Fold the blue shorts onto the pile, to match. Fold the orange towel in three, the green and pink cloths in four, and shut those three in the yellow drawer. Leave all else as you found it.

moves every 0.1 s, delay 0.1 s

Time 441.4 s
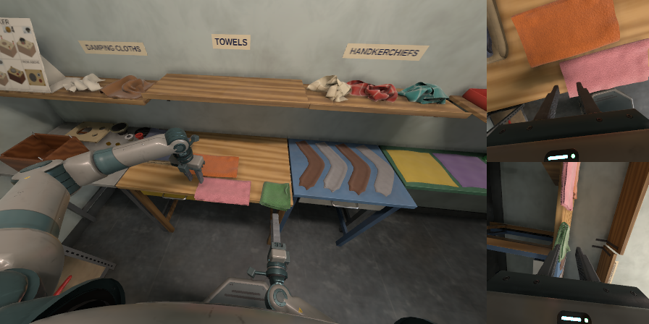C547 R535662326510510599501401510040e601646216 L447654368503600508598499478045e374584316

L505507504492492493500
hold
L502500500499498498500
hold
hold
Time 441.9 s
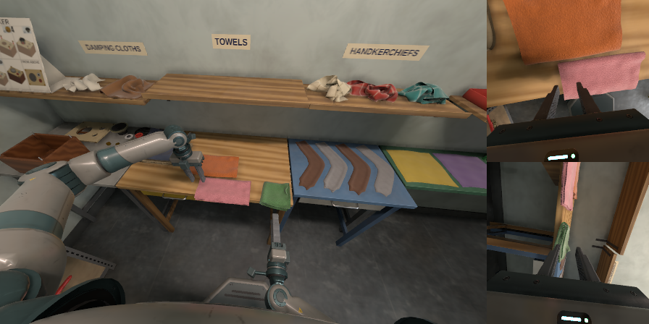C547 R535662326510511599501401510040e601646216 L448657370512599498599488489045e375586316

L500499499500500500500
hold
L501506499
L502518499500501501500
L502528499500502501500
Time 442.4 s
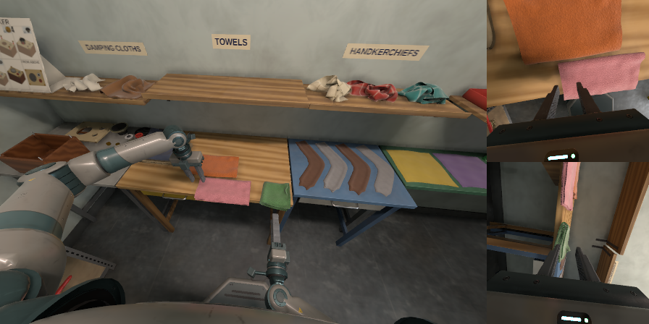C547 R535662326510510599501401510040e601646216 L448658370512599499599488490045e375586316

L502531499500503501500
L501527499
L501520499
L501515498
L501510498
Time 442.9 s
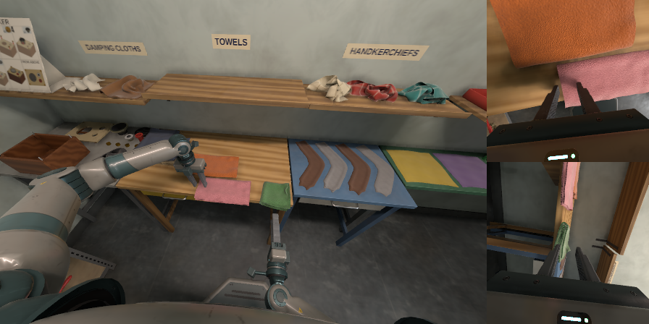C547 R535662326510511599501401510040e601646216 L448668370511599498598488487045e377591316

L500506499
hold
hold
L501500499
L502500499500500499497
hold
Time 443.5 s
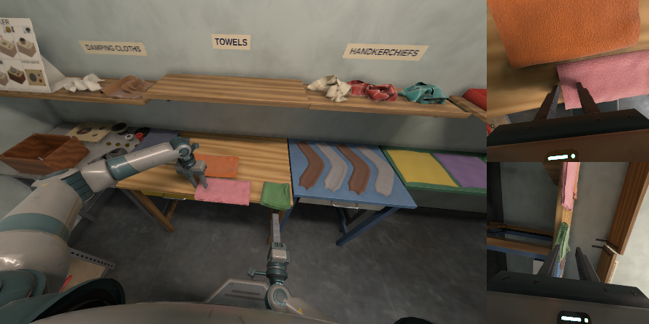C547 R535662326510510599501401510040e601646216 L448671370512599498598488487045e378592315

L503499499500500498500
L504499499500500498497
L504499499500500498493
L504500499500500498500
L504500498500500498497
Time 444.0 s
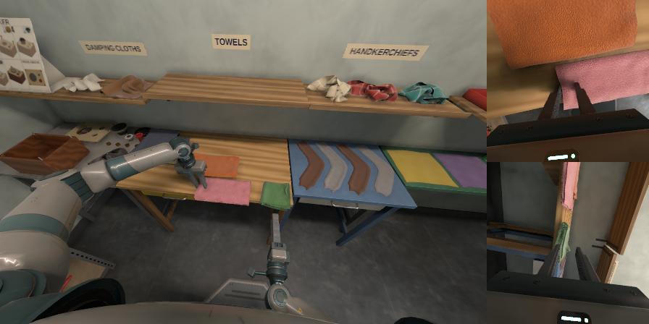C547 R535662326510510599501401510040e601646216 L449670370514599498598486487035e377593315

L504499498500500498500
L503499498500500498497
L503499499500500498500
L502500499500500498497
L503500499500500498500
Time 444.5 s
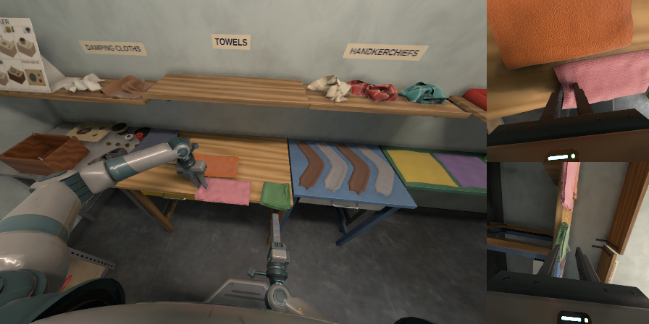C547 R535662326510510599501401510040e601646216 L451670369517599498598483487029e377593314

L503499499500500497497
L503499499
L504499499500500497497
L505499499500500497500
L504499499
